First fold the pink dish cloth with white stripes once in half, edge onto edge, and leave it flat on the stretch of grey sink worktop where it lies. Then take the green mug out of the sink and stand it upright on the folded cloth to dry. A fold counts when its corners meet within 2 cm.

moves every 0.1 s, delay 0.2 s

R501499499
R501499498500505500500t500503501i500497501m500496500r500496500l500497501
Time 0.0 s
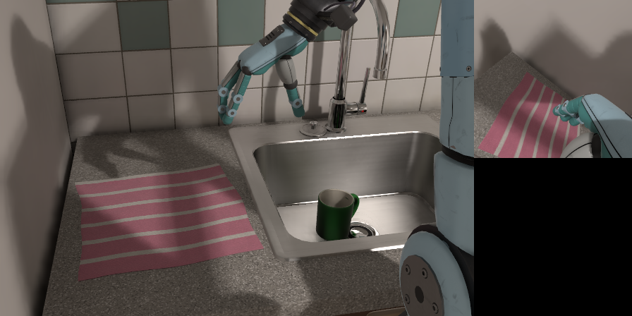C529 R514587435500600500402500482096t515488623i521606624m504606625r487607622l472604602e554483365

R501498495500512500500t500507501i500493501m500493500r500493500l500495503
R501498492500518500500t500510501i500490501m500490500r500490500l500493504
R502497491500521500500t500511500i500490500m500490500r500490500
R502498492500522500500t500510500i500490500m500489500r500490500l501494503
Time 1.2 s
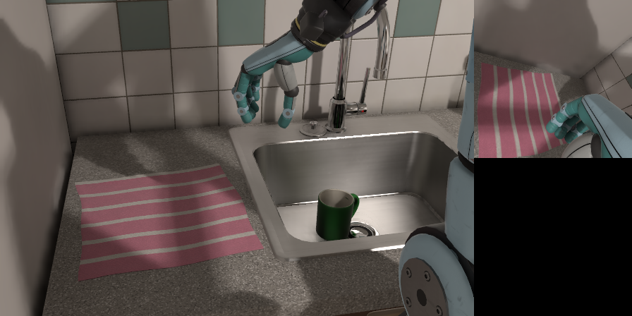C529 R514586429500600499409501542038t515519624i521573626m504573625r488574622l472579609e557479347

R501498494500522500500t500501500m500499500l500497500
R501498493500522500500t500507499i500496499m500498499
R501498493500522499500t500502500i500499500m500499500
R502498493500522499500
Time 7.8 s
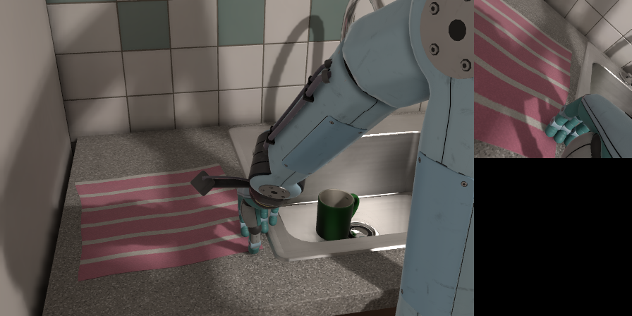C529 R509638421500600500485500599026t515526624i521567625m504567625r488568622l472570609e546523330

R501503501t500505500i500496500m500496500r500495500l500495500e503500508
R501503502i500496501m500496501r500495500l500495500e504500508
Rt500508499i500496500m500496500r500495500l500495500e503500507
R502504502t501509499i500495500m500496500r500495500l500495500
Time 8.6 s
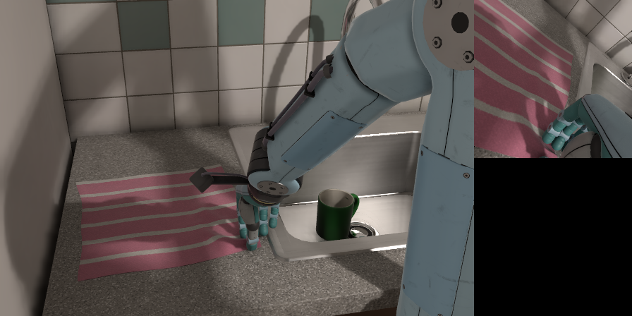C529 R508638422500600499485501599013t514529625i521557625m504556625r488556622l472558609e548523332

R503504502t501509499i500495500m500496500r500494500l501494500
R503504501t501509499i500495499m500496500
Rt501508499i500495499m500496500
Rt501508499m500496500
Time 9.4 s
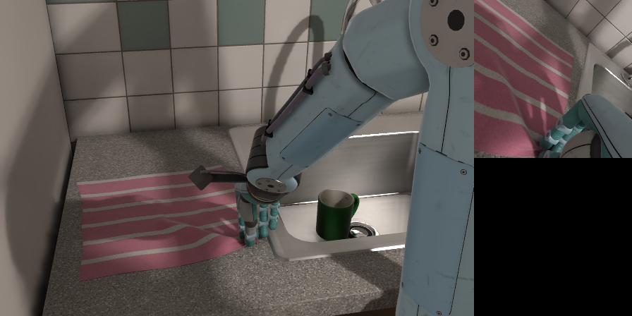C529 R508638423500600499485501599000t514535625i521550625m504550625r488547622l473549609e548523334

R503477504501498500500
R502473506501497500500i499492497
R502474508500496500500
R502481507
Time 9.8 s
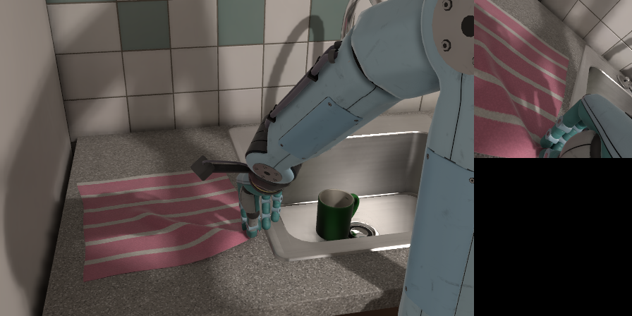C529 R509633424500600499484501599000t515538625i521551626m503550626r488547622l473549609e549523330

hold
hold
hold
hold
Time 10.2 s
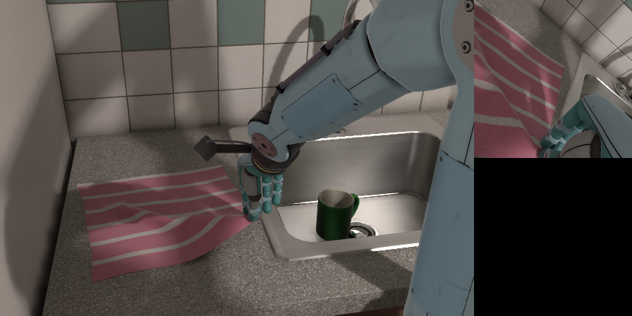C529 R509628426500600499482501598000t515537625i520550626m503550626r488547622l473549609e551523328

hold
R502487507501497501500
R502474515501495501500
R501463524500492500500
R497462530500491500500
R492464535500489500500
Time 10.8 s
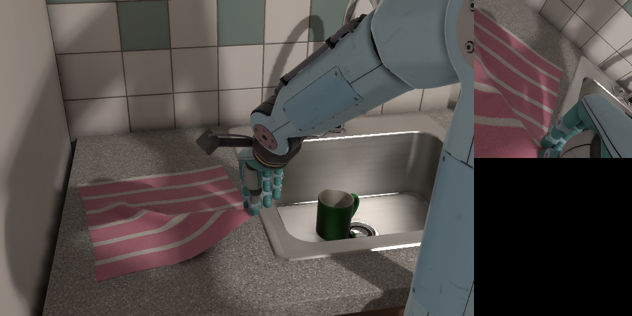C529 R510624428500600500479500598000t515537625i520550626m503550626r488547622l473549609e553523328

R488469539500489500500
R483474542500488500500
R481481544501488500500
R479489545501488501500
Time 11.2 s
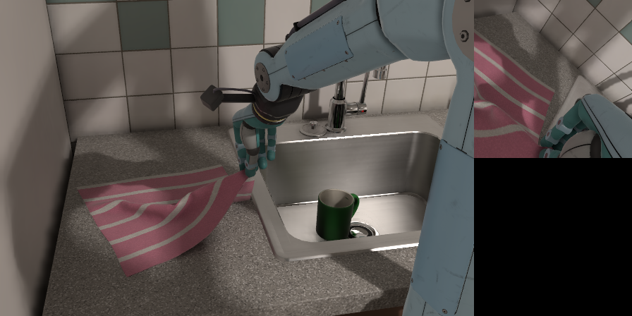C529 R507612439500600499468501595000t515537625i520550626m503550626r488547622l473549609e553523334

R479498545501488501500
R481509544501488501500
R485520542501488500500
R490530538501489500500
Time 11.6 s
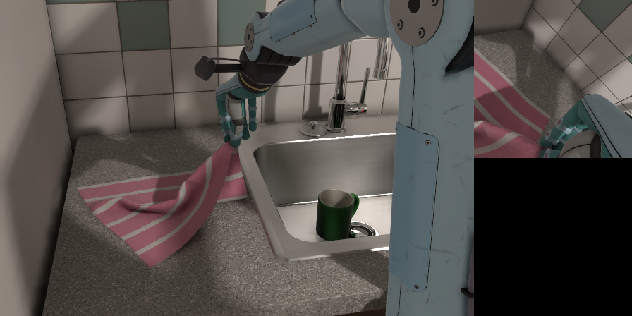C529 R500607455500600499455501589000t515537625i520550626m503550626r488547622l473549609e545524347

R493537534500489500500
R496542529500490501500
R497544525500490501500
R497542522501492501500
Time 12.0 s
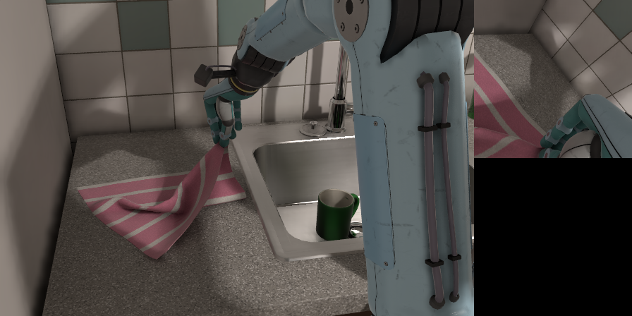C529 R495616469500600500443501582000t515538625i520550626m503550626r488547622l473549609e538528364

R498538519501493500500
R498530515
R499523511
R499513506
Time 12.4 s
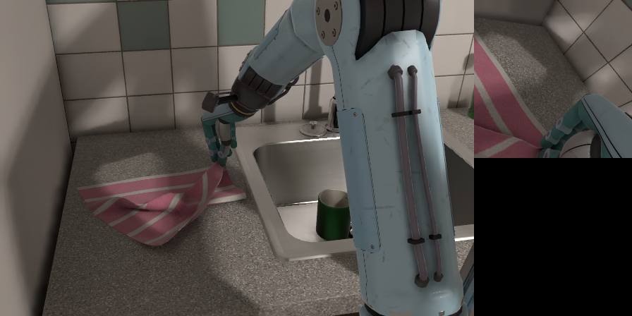C529 R494631477500600500434500575000t515538625i520550626m503550626r488547622l473549609e537534379

hold
hold
hold
hold
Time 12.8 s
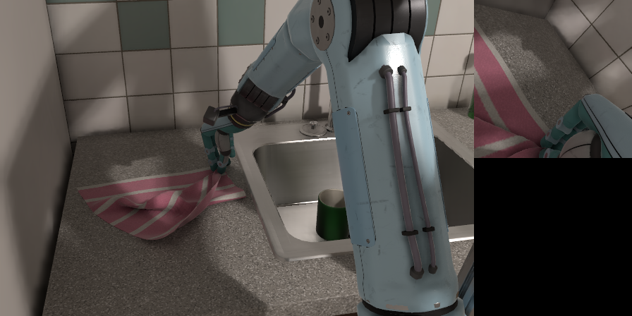C529 R493638481500600500433500574000t515538625i520551626m503550626r488547622l473549609e537537384

hold
Ri500492497
Rt501508497i500498499m501502499r499505500l499505501
Rt500496499i501512502m500512500r499513500l497517501
Rt500487499i500517500m500520501r499521500l498520500
Rt500485500i500517500m500516500r500516500l501514499
Ri500510499r501509500l501507499
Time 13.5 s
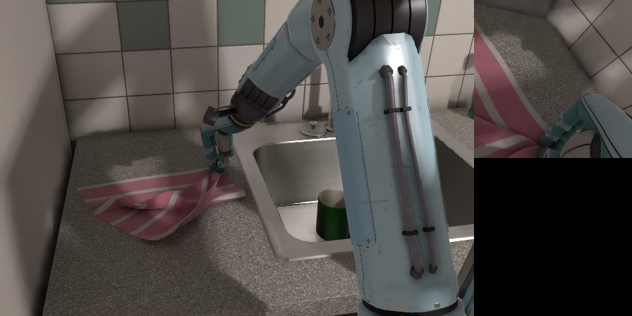C529 R493638481500600500433500574004t515537624i521556627m504557625r487556622l471559611e537537384

Rt500496500i500504499r501504500l502504499
hold
hold
R500498500
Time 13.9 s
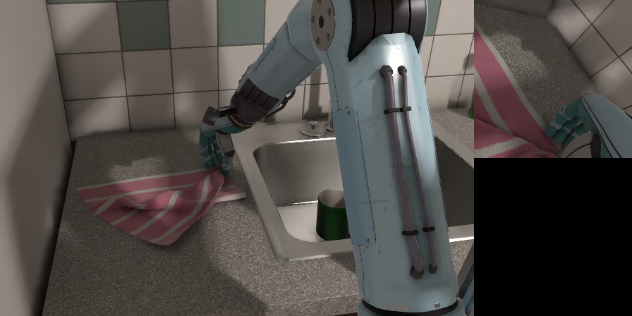C529 R493638481500600500433500574030t515524624i521569625m504569625r487570622l472571609e537537384

hold
R499498501
R498498502
R498497502
R498495502
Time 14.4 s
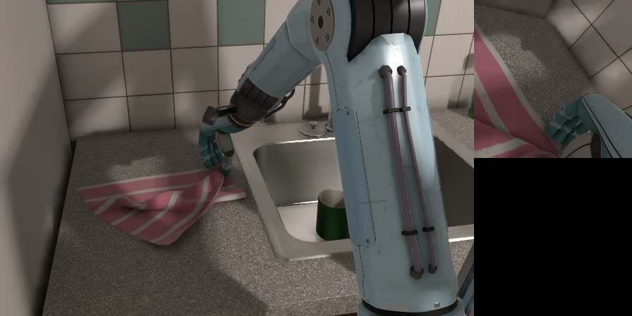C529 R493638481500600500433500574030t515524624i521569625m504569625r487570622l473572609e537537384

R499485500
R499474496500499500500
R497463487500497500500
R495459477500495500500
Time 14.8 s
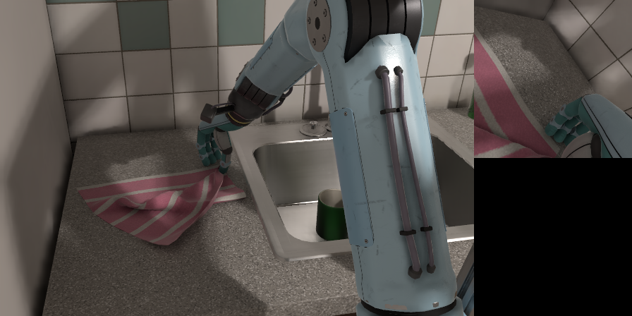C529 R492636482500600500433500574030t515524624i521569625m504569625r487570622l473572609e536537384

R491462463500493500500
R488469451500491500500
R485480442500489500500
R485487439500488500500
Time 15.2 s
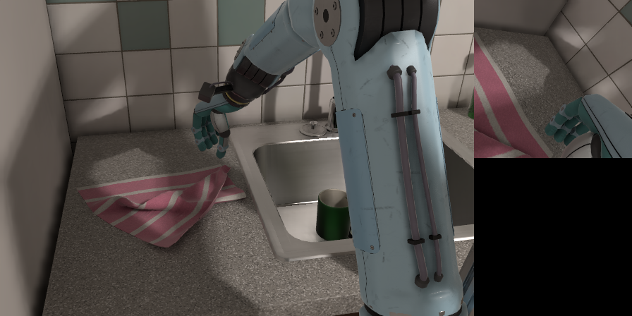C529 R490624475500600500429500571030t515524624i521570625m504569625r487570622l473572609e537532375

R484494438499487500500
R484497437499487500500
R484499438499488500500
R485501438500489500500
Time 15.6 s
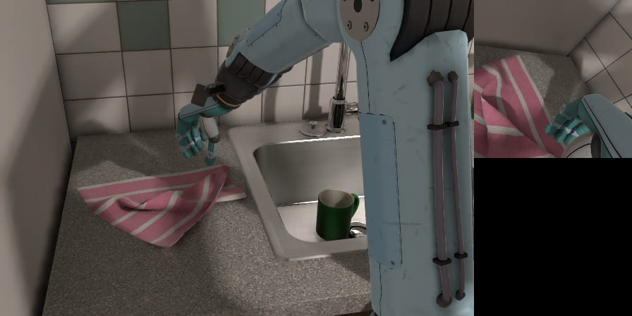C529 R484618452500600500419500559030t515524624i521570625m504569625r487570622l473572609e542526358

R486503443500490500500
R488505449500492500500
R490509461499494500500
R493511471
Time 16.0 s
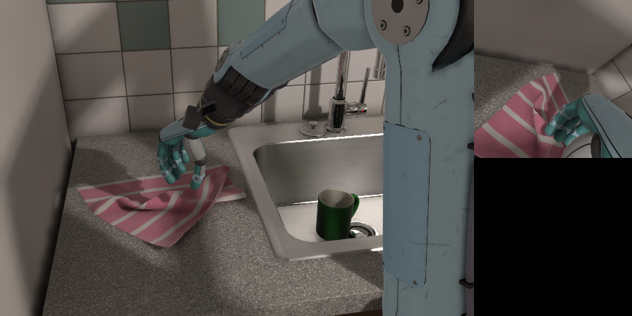C529 R479619434501600500413500549030t515524624i521570625m504569625r487570622l473572609e544524348

R496509483499498500500
hold
hold
hold
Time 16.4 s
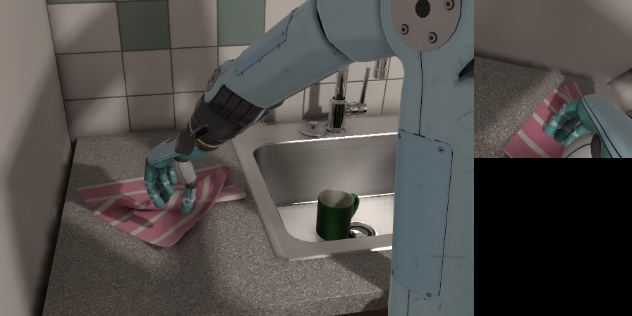C529 R476622423501600500410501544030t515524624i521570625m504569625r487570622l473572609e545523343

R500512496
R498526492500501500500
R497536490
R498536491500502500500
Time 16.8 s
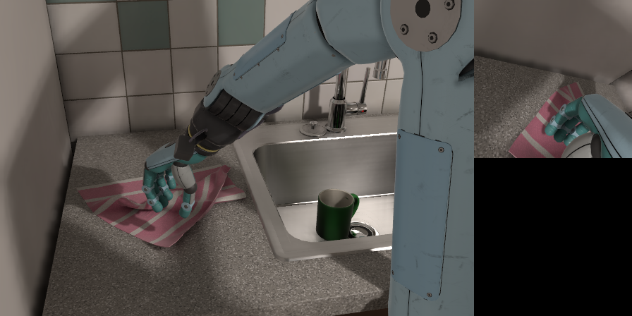C529 R476626421501600499410501544030t515524624i521570625m504569625r487570622l473572609e545524344

R499530493
R500523495
R500513498
R501506499
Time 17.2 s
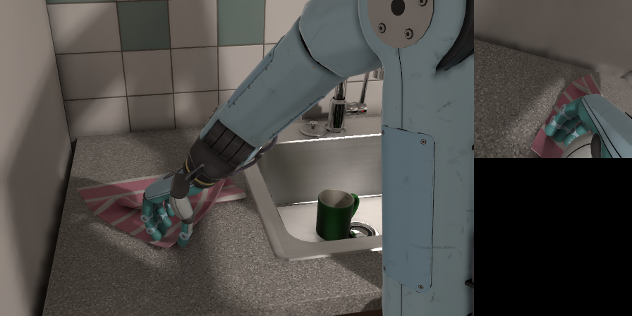C529 R475637419501600499411501545030t515524624i521570625m504569625r487570622l473572609e542524348

hold
hold
Rm500501501
Rt500501501m500500501r500497500l500498500
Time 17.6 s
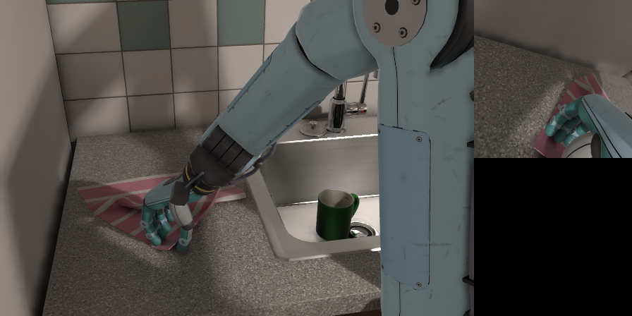C529 R475638419500600500411500546030t515524624i521569625m504569625r487570622l473572609e542524350

R501503500t500504501i500497501m500496501r500494500l500495500
R500503500t500505500
R499503500t500506499i500496500m500495500r500494500l500495500
R499504500t500507500i500494500m500494500r500494500l500496500
R499503500t500504500m500495500r500494500l500496500
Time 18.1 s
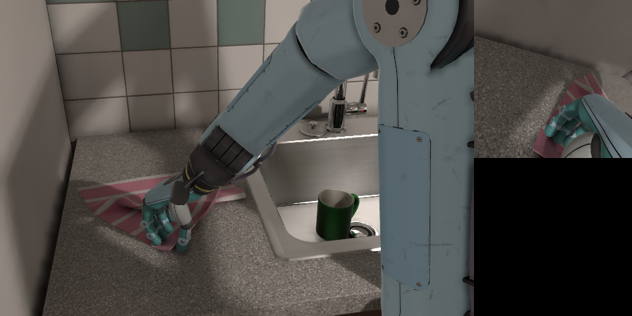C529 R474638419500600500411500546026t515526625i521568626m504566626r487565622l473568609e541524350

R499503500t500504500i500495500m500495500r500494500l500496500
Rt500505500i500494500m500495500r500494500l500496500
R500503500t500505500i500495500m500495500r500494500l500496500
R500503500t500505500i500495500m500495500r500494499l500496500
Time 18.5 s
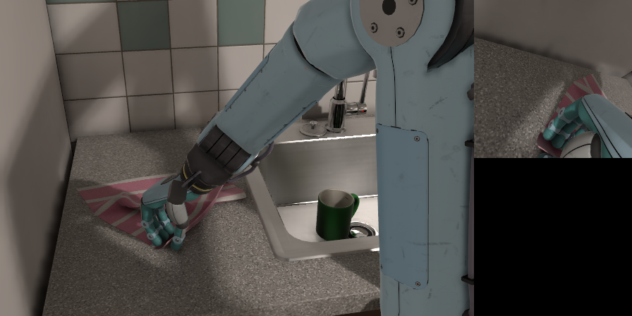C529 R473638419500600500411500546013t515533625i521561625m504559625r487557622l472562609e541525351

R499504501t500506500i500495500m500495500r500494499l500496500
R498504501t499507499i500495500m500495500r500495500l500495500
Rt499509499i500495500m500495500l500495500
Rt499511499i500494500m500494500r500498500l500495500
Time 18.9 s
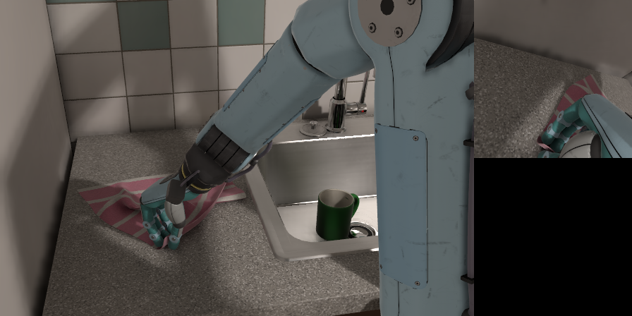C529 R473638419500600499411501546005t516535625i521555626m504554625r487550621l472557609e541525351

Ri500494499l500495500
Ri500498499m500499499
R499503500t500516496i499494498m500497499
R498498501t500521494i499492497m500497498
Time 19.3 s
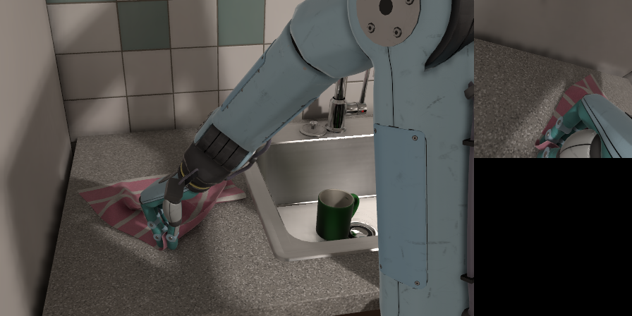C529 R473638419501600499411501546000t516536627i521549625m504547626r487547622l472550609e540525351

R497491502t500522493i499491497m500496499
R496482506500501501500
R495475509500502502500m501496498
R492473515500503503500t501520494
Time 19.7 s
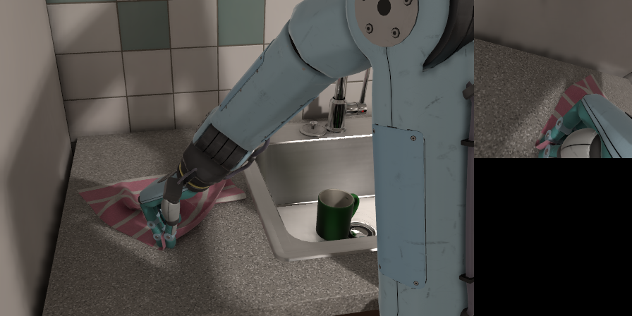C529 R472638420501600499411502545000t515539626i521550625m504547625r487547622l472549609e540525351

R491476517499504503500
R493483514
hold
hold
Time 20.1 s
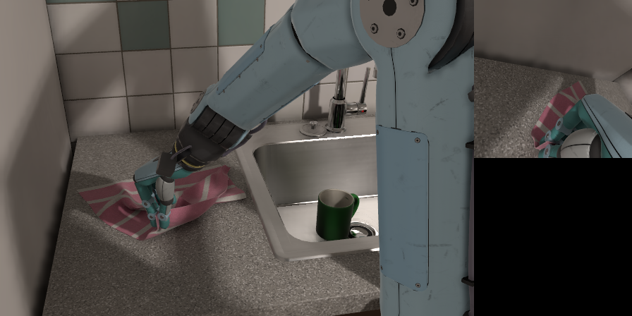C529 R470629424499600499412499548000t515539627i521549625m504547626r487547622l472549609e541525350

hold
hold
R495492511500502502500
R490486524499505503500
R485485538497508505500
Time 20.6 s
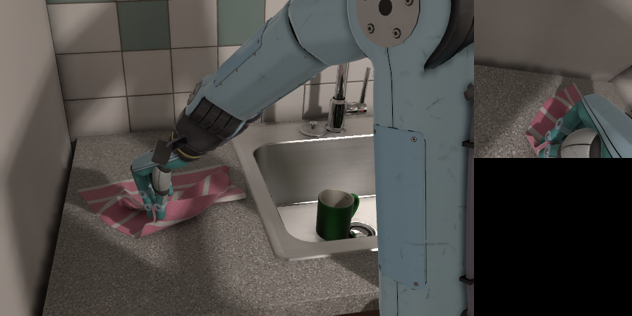C529 R469628426498600498413499549000t515539627i521549625m504547626r487547622l472549609e541525351

R484490544496509506500
R484499547496510506500e486512538
R484506548497510506500
R481513546497510507500
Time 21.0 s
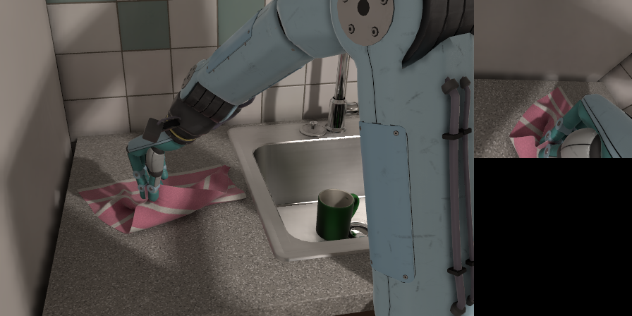C529 R464624437493600495417497556000t515539627i521549625m504547626r487547622l472549609e537526357

R477517543497510507500
R471519538497510507500
R466519531497510506500
R459517521497509506500
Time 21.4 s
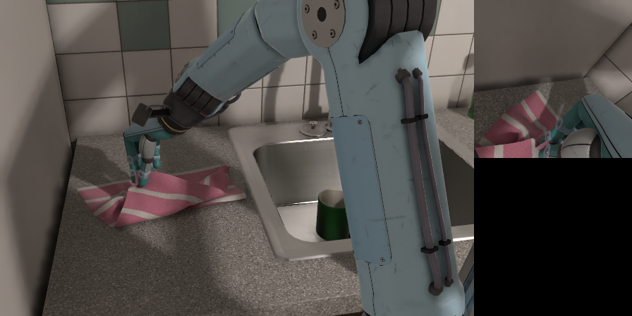C529 R457627453485599492425494565000t515539627i521549625m504547626r487547622l472549609e532532371

R456515511497509506500
R456511500498508506500
R460508493499507504500
R467503490499504503500
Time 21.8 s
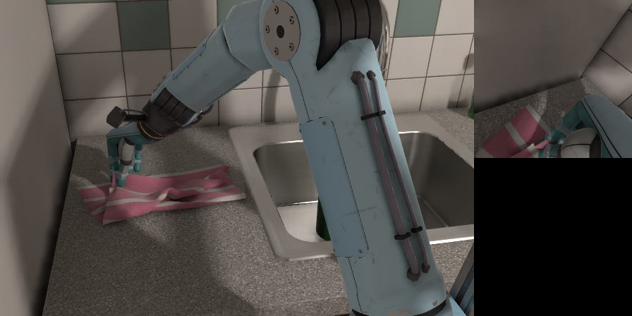C529 R443634462477597490433492574000t515539627i521549625m504547626r487547622l472549609e523539382

R475502490
R486500493
hold
hold
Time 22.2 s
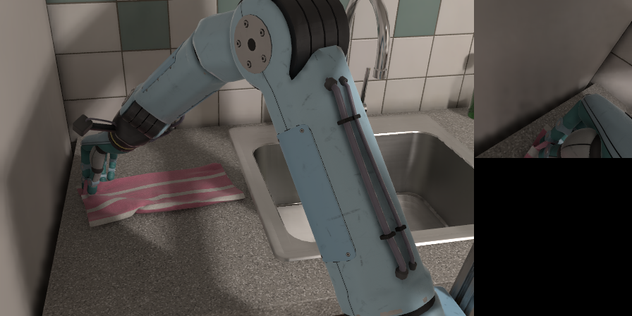C529 R430636459473596490438491578000t515539627i521550625m504547626r487547622l472549609e516541382

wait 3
R502498499
R502497499
hold
hold
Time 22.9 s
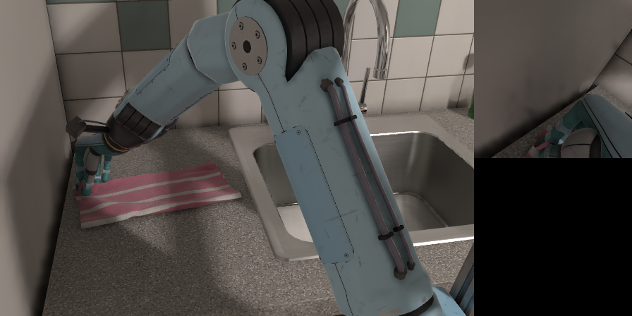C529 R429637459472596490438490578000t515539627i521549625m504547626r487547622l472549609e515542382

hold
R500498503
R499499506
hold
R500499502
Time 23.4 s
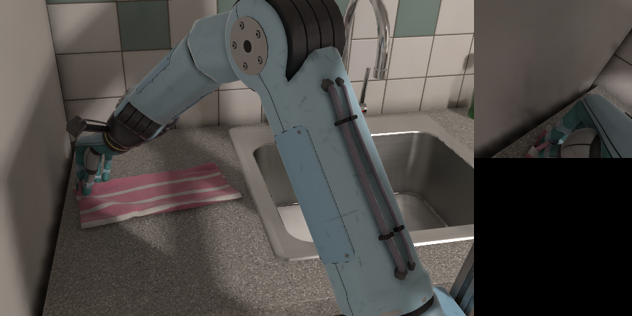C529 R429636459472596490438490578000t515539627i521549625m504547626r487547622l472549609e515542382

hold
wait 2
Rt501517495i499493498m500499499r500502500l500502501
Rt500505498i500504501m500508500r499510501l499508501
Rt500490498i500515500m500516500r500516501l499519501
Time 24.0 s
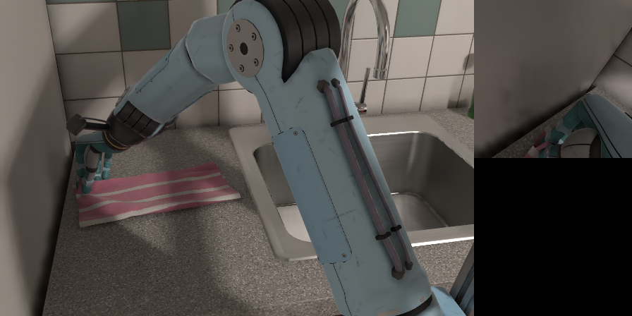C529 R428636460472596490438490578000t515539627i521549625m504547626r487547622l472549609e515542383

Rt500486498i499518500m500518500r500516500l500517500
Rt500483498i499516499m500515500r501510499
Rt500491500i500508500r500508499l501507499
Rr500505500l501504499
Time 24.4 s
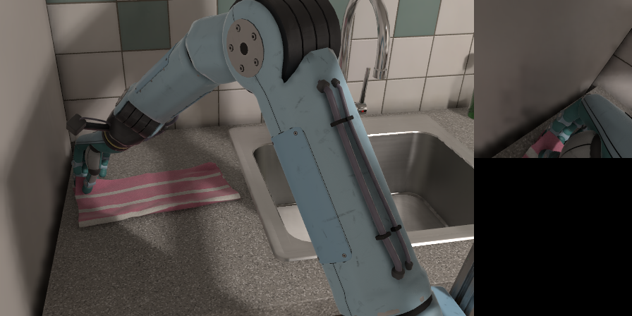C529 R428636460472596490438490578014t515533625i521562626m504561625r487562622l471565610e515542383

hold
R501498500i500499500
R500498500
R500498501
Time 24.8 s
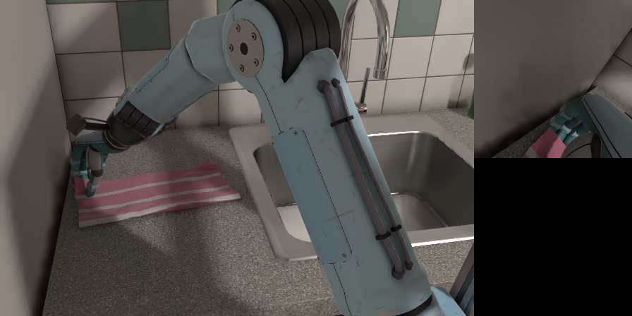C529 R428636460472596490438490578031t515524625i521570626m504570625r487569622l472572609e515542383

R499498501
R499497502
R498495502
R497496503501502501500
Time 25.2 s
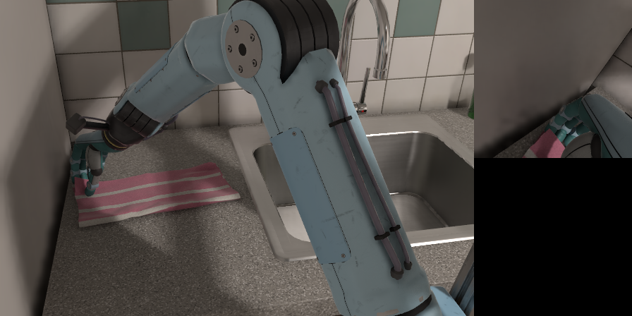C529 R428636461472596490438490578030t515524625i521569626m504570625r487569622l472572609e514543383

R495499505501506502500
R493501508500510504500
R491501511500514505500
R491500513500515505500
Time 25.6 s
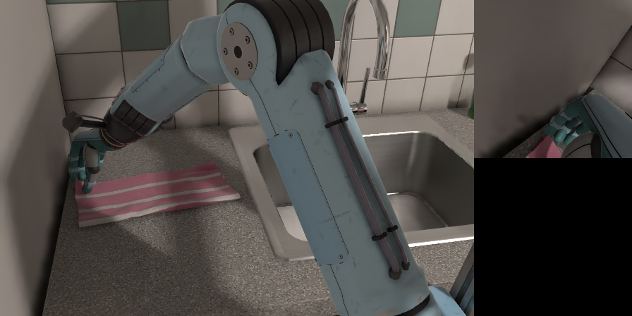C529 R426636463471595491441489580030t515524625i521569626m504570625r487569622l472572609e513543383

R492499514500515505500
R495500513500513504500
R497501511501509504500
R498503506501506502500
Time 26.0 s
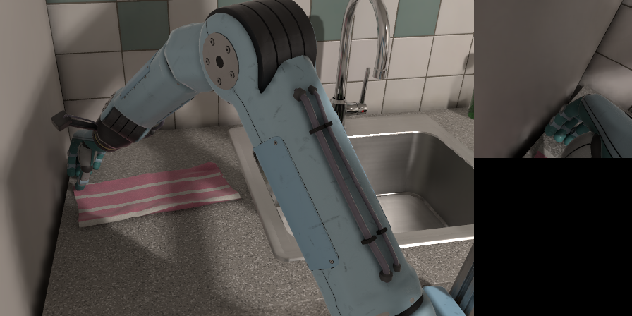C529 R423636468464593496456487589030t515524625i521569626m504570625r487569622l472572609e508545382

R500503504
R500502501500501500500
R501502500
Rt498501500
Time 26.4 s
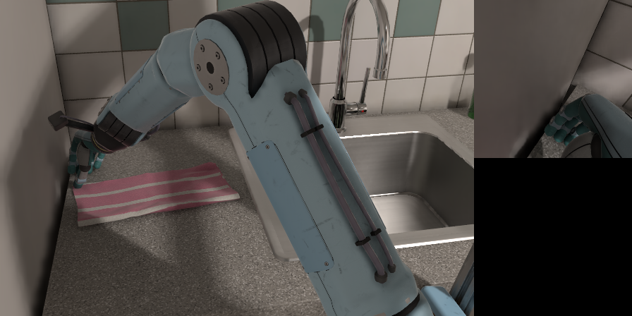C529 R422637470462592500463485592030t516524625i521569626m504570625r487569622l472572609e506546382

Rt498501499
hold
Rt497500499
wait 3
Rt497499501
hold
Rr501501500
Rt496499500r500501500
hold
